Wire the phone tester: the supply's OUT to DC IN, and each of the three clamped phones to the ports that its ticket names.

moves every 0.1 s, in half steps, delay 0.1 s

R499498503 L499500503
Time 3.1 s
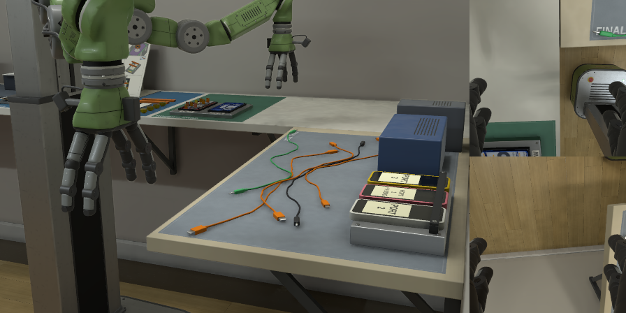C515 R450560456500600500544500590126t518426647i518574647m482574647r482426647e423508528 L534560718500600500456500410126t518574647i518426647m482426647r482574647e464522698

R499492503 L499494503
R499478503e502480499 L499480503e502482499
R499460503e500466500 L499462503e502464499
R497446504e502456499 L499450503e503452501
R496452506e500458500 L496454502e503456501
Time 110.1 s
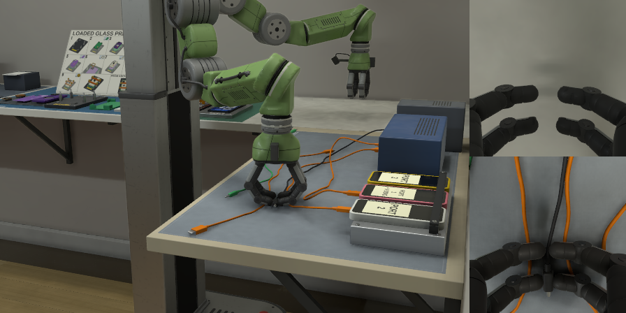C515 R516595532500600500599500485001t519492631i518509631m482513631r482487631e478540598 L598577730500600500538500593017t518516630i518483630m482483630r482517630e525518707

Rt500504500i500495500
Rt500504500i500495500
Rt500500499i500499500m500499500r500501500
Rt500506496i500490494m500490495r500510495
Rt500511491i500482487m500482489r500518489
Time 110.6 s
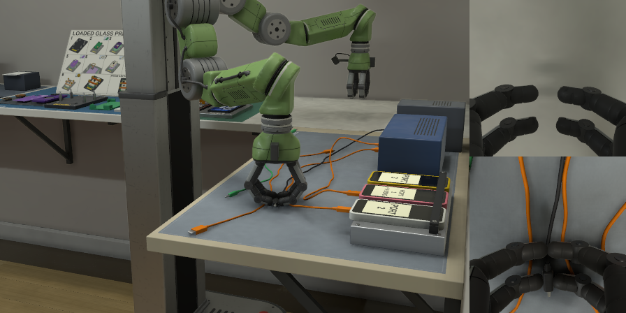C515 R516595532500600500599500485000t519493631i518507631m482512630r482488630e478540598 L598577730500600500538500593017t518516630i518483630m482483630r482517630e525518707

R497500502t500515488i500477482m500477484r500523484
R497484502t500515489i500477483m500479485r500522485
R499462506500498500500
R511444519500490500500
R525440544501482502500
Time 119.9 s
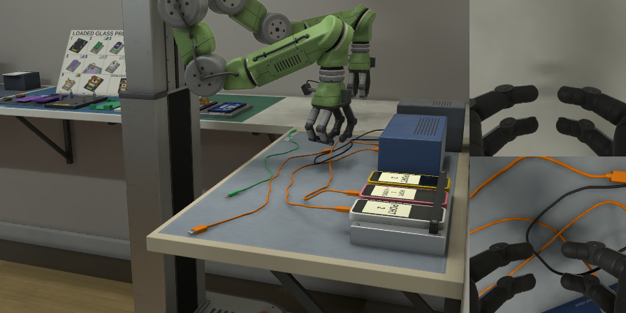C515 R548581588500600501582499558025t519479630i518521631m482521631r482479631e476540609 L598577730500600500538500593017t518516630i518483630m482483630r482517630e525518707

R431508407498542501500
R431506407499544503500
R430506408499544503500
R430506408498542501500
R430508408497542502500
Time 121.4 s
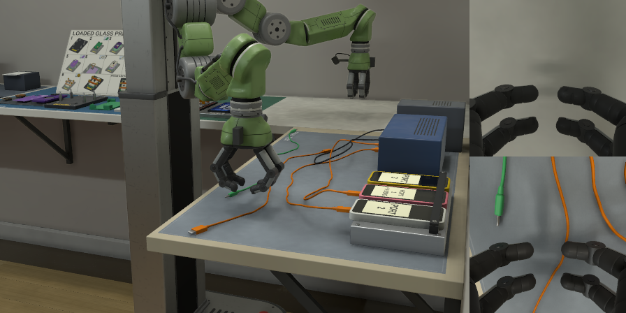C515 R496586517500600501587501451025t519479630i518521631m482521631r482479631e476538590 L598577730500600500538500593017t518516630i518483630m482483630r482517630e525518707

R432504411498542501500
R440504423498536501500
R454502440498528501500
R471500464497518499500
R485498486
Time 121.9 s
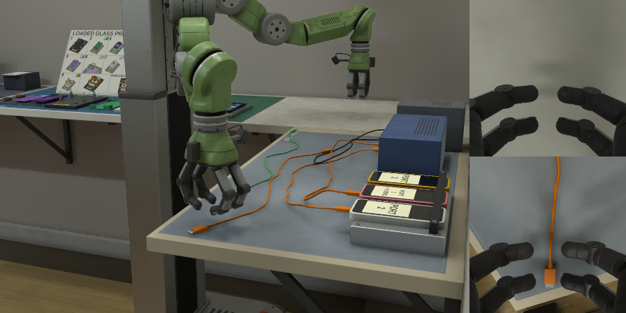C515 R483587500500600501571501429025t519479630i518521631m482521631r482479631e475533575 L598577730500600500538500593017t518516630i518483630m482483630r482517630e525518707

R496498501498502501500
R499498503
hold
R500510500
R499528498
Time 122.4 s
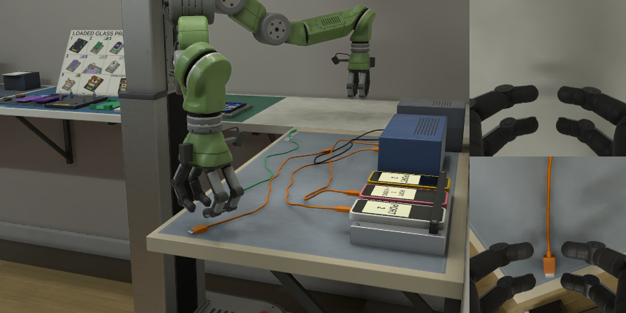C515 R483587499500600500569501428025t519479630i518521631m482521631r482479631e475534575 L598577730500600500538500593017t518516630i518483630m482483630r482517630e525518707

R500540500498498501500
R500538500
R499526503
R498510501499500498500
hold
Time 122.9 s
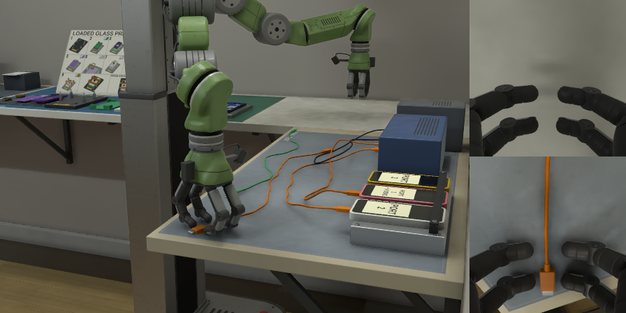C515 R483595499499600500570500428025t519479630i518521630m482521630r482479631e475534576 L598577730500600500538500593017t518516630i518483630m482483630r482517630e525518707

hold
hold
Rt500507500i500495500m500495500r500505500
hold
hold
Ri500495500m500495500r500505500
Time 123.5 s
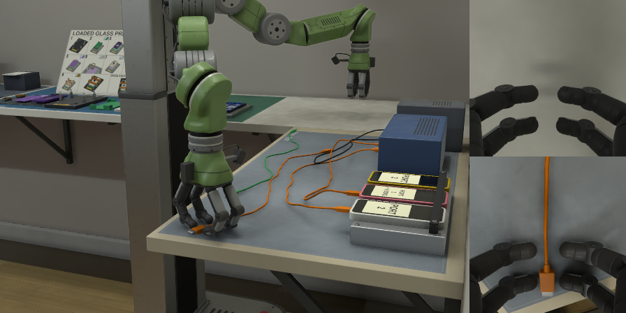C515 R483595499500600500570500428016t519485630i518517630m482517630r482483630e475534576 L598577730500600500538500593017t518516630i518483630m482483630r482517630e525518707

Rt500501500m500495500r500505500
Rt500502500i500496500
Rt500503500i500496500m500501500r500499500
Ri500496501m500501500r500499500
Rt500503501i500496501
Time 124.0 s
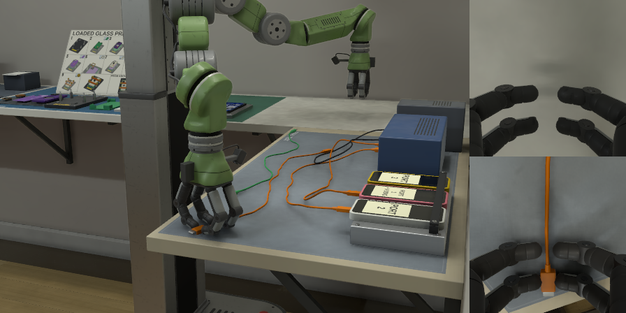C515 R483595499500600500570500428006t519489630i518511630m482515630r482485630e475534576 L598577730500600500538500593017t518516630i518483630m482483630r482517630e525518707

Rt500503500i500495500
Rt500503500i500495500
Rt500503500i500495500
Rt500503500i500495500
Rt500504500i500495500
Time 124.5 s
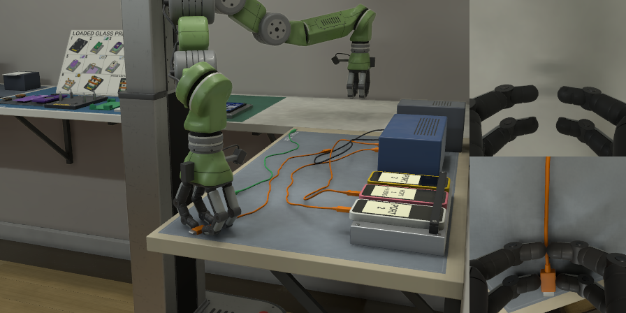C515 R483595499500600500570500428000t519492631i518507631m482515631r482485631e475534576 L598577730500600500538500593017t518516630i518483630m482483630r482517630e525518707

Rt500500499i500499499
Rt500505496i500490494m500490495r500510495
Rt500511491i500482487m500482489r500518489
Rt500515489i500477482m500477485r500523485
R498492504i500477483
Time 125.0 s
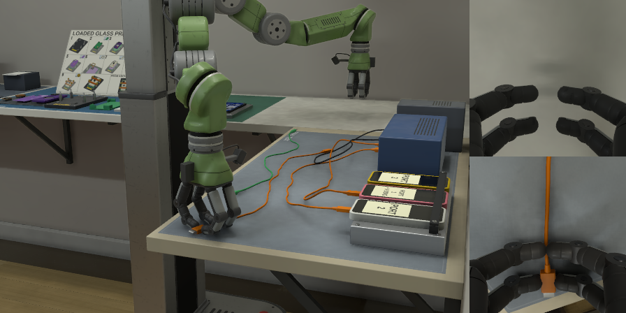C515 R483595499500600500570500428000t519492630i518506630m482513630r482486630e475534576 L598577730500600500538500593017t518516630i518483630m482483630r482517630e525518707

R498472504
R507450510500494500500
R521436527500484500500
R539448551500470500500
R557470573500456500500
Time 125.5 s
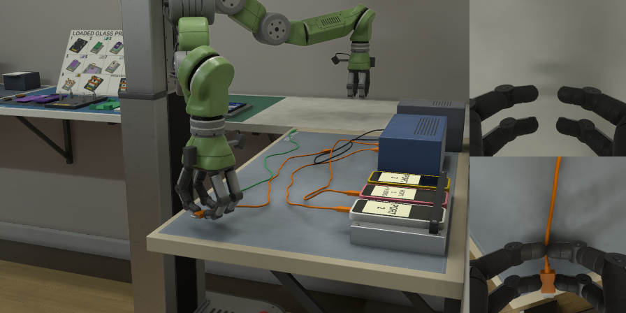C515 R485585502500600499575500434000t519492630i518506631m482513629r482486630e476535580 L598577730500600500538500593017t518516630i518483630m482483630r482517630e525518707

R569490586500448500500
R571498590502446499500
R573498588502444499500
R572498587502444499500
R571500590502444499500
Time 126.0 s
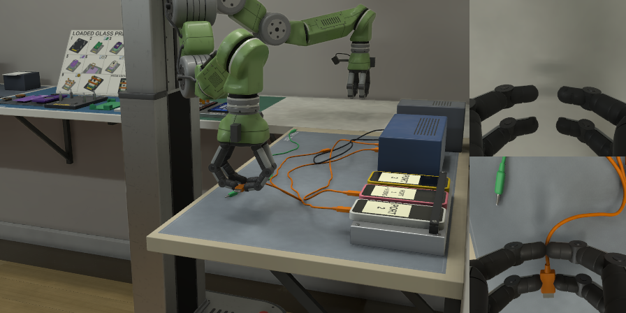C515 R505582526500600499598500480000t519492630i518506631m482513629r482486630e477539596 L598577730500600500538500593017t518516630i518483630m482483630r482517630e525518707

R571500590502444499500
R571498590503444498500
R573498588502444496500
R572498587502446496500
R572498587502446499500
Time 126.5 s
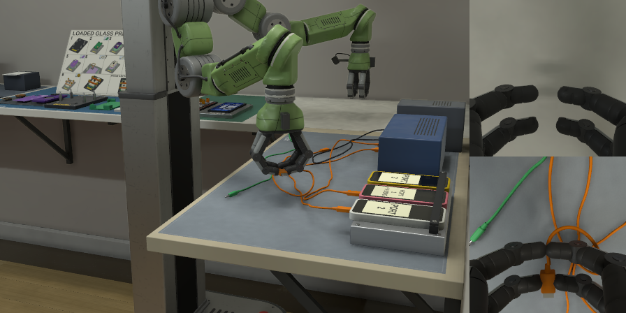C515 R522582547501600500597499524000t519492630i518506631m482513629r482486630e475539606 L598577730500600500538500593017t518516630i518483630m482483630r482517630e525518707

R572498587502444499500
R573498588503444498500
R573498588503444498500
R573498588503444498500
R573498586503446498500
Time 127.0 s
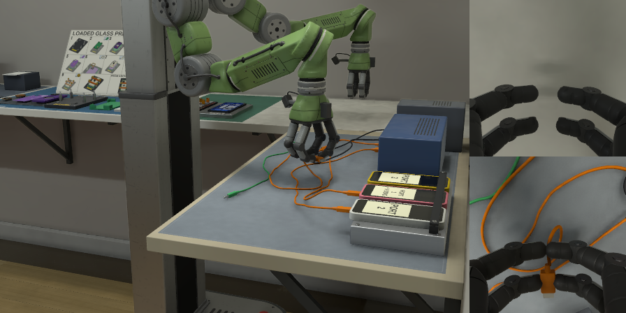C515 R543582572501600501570499571000t519492630i518506631m482513629r482486630e477539607 L598577730500600500538500593017t518516630i518483630m482483630r482517630e525518707

R576498586503446498500
R579504572503452498500
R583516547503462498500
R578520519503474498500
R564518498
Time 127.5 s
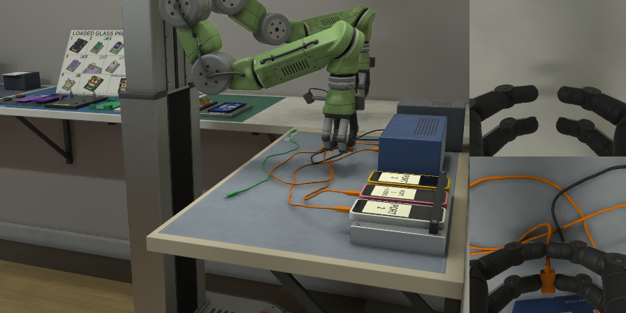C515 R561584587500600503540498592000t519492630i518506631m482513629r482486630e490537605 L598577730500600500538500593017t518516630i518483630m482483630r482517630e525518707

R540512487501498497500
R518504490
hold
hold
hold
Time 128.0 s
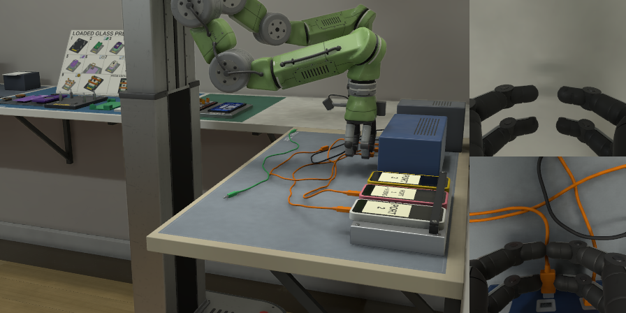C515 R569586586501600503537497593000t519492630i518506631m482513629r482486630e495536604 L598577730500600500538500593017t518516630i518483630m482483630r482517630e525518707

hold
R502498496
R503498493
R503496493
R501496494
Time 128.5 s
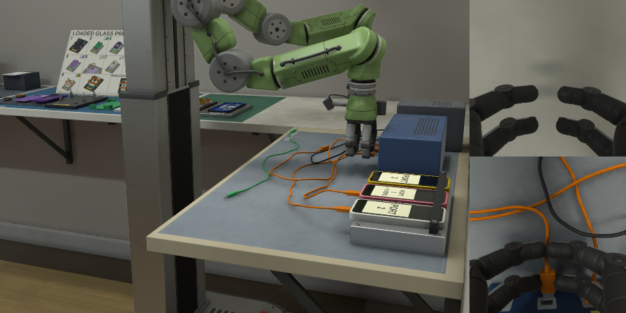C515 R569586585501600503538497593000t519492630i518506631m482513629r482486630e495536603 L598577730500600500538500593017t518516630i518483630m482483630r482517630e525518707

R504498495
R507500495
R509502496
R508504494
hold
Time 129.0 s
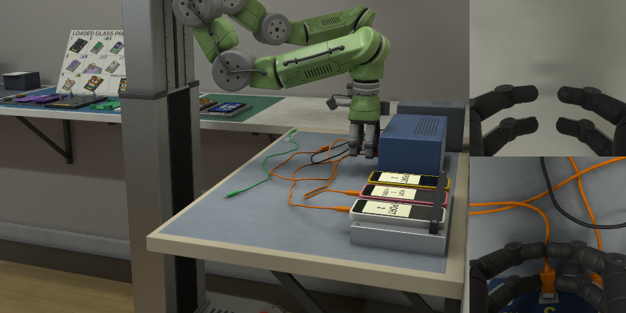C515 R571586584501600503538497593000t519492630i518506631m482513629r482486630e497536603 L598577730500600500538500593017t518516630i518483630m482483630r482517630e525518707

R501500497
hold
hold
hold
hold
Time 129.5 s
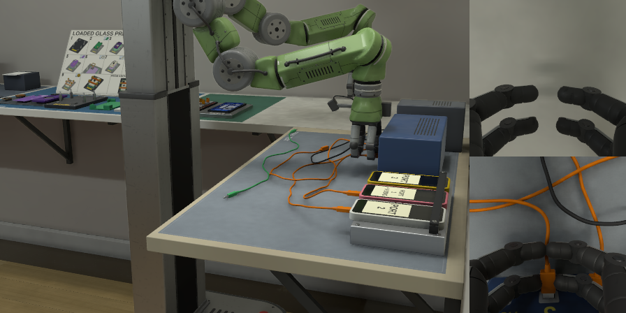C515 R571587584501600503538497593000t519492630i518506631m482513629r482486630e498536603 L598577730500600500538500593017t518516630i518483630m482483630r482517630e525518707

hold
R505496497
R509496496
R514494493
R519494489
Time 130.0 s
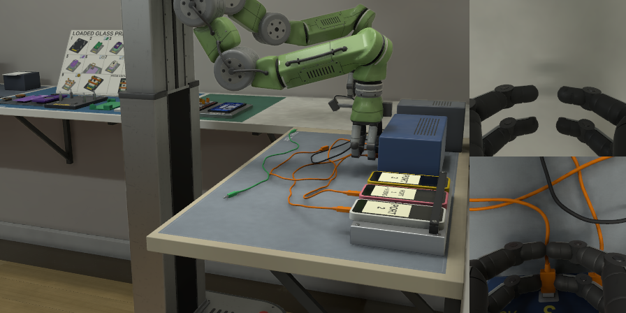C515 R572586583501600503538497593000t519492630i518506631m482513629r482486630e499535602 L598577730500600500538500593017t518516630i518483630m482483630r482517630e525518707

R522496490
R525496487
hold
hold
R512496492
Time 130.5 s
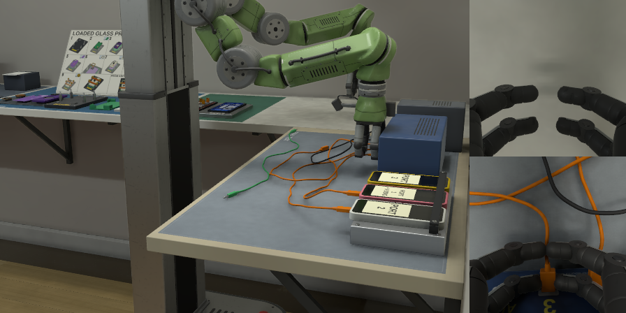C515 R574586583501600503538497593000t519492630i518506631m482513630r482486630e501534602 L597576731500600500538500593017t518516630i518483630m482483630r482517630e525518707

R505496497
R501496497
R497498499
R496498501
hold
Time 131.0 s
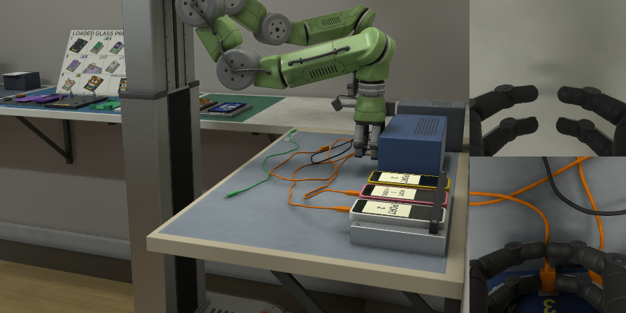C515 R573586583501600503538497593000t519492630i518506631m482513630r482486630e499535602 L598577730500600500538500593017t518516630i518483630m482483630r482517630e525518707

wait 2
R499498498i500478483m500479486
Rt499509493i500485489m500485491r500516491
Rt499498497i500501496m500496497r500504497
Rt500489501i500512500m500505501r500495501
Rt500488501i500515500m500507501r500494501
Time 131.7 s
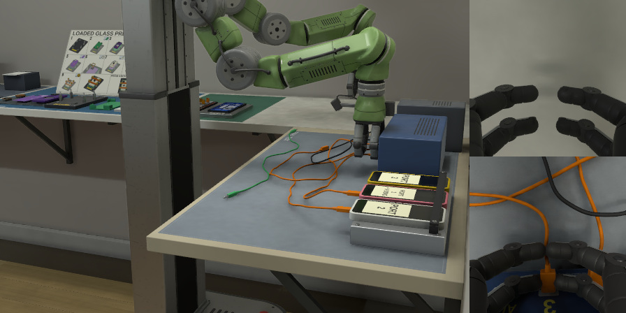C515 R573586583501600503538497593008t518486630i518510629m482515630r482485630e499535602 L598577730500600500538500593017t518516630i518483630m482483630r482517630e525518707

R499496498i500514502m500507501r500493501
R496480501t500496500i500506501m500504501r500496501
R485464506m500501500r500499500
R457464515497502499500t500501500m500499500
R428474523496506501500t500503500i500498500m500497500r500503500
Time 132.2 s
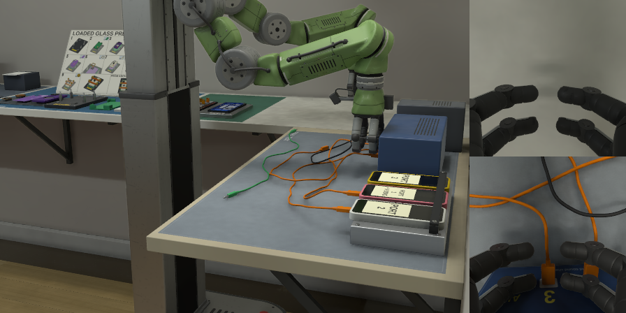C515 R570581584501600502538497592024t518480631i518520631m482520631r482480631e496535603 L598577730500600500538500593017t518516630i518483630m482483630r482517630e525518707

R406486511497522502500t500504499i500497499m500497499r500503499
R398496490498540504500t500502500i500498500m500498500r500502500
R401506466499558503500t500501499i500497499m500497499r500503499
R410510450501568502500t500500501i500500501m500499500r500500501
R414512442501572502500
